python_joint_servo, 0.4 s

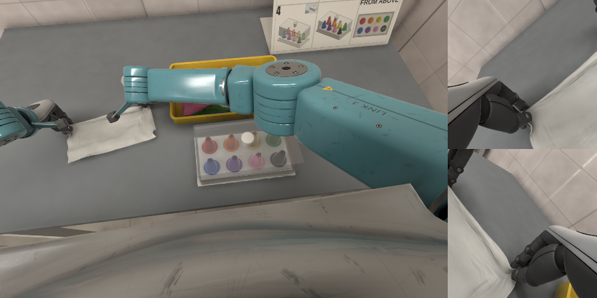R joints 68 -16 -93 49 28 -50 62, 537 172 22, 9 4 -100, 91 40 10, 0, tips 13 38 125, 23 47 125, 3 49 126. L joints 60 70 -85 108 29 -52 78, 474 377 23, -1 0 -100, -97 -26 1, 0, tips 19 -50 122, 22 -66 129, 4 -47 126. Torso joints 334. Base. Head -9 66. Camera 118 -9 547, 40 -6 -91, -15 -99 0
right.servo_j([1.193, -0.279, -1.618, 0.850, 0.492, -0.878, 1.087])
right.gripper.move(0.000)
right.move_thumb(0.013, 0.038, 0.125)
right.move_index(0.023, 0.047, 0.125)
right.move_middle(0.003, 0.049, 0.126)
left.servo_j([1.045, 1.214, -1.482, 1.880, 0.500, -0.910, 1.356])
left.gripper.move(0.000)
left.move_thumb(0.019, -0.050, 0.122)
left.move_index(0.022, -0.066, 0.129)
left.move_middle(0.004, -0.047, 0.126)
torso.move(0.334)
base.move(0.000, 0.000, 0.000)
head.move(-0.150, 1.149)

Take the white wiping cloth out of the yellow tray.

right.servo_j([1.194, -0.280, -1.617, 0.847, 0.492, -0.876, 1.085])
right.gripper.move(0.001)
right.move_thumb(0.016, 0.043, 0.122)
right.move_index(0.022, 0.050, 0.125)
right.move_middle(0.004, 0.054, 0.125)
left.servo_j([1.046, 1.217, -1.481, 1.879, 0.502, -0.909, 1.354])
left.gripper.move(0.012)
left.move_thumb(0.013, -0.027, 0.126)
left.move_index(0.021, -0.059, 0.124)
left.move_middle(0.005, -0.064, 0.125)
head.move(-0.151, 1.149)
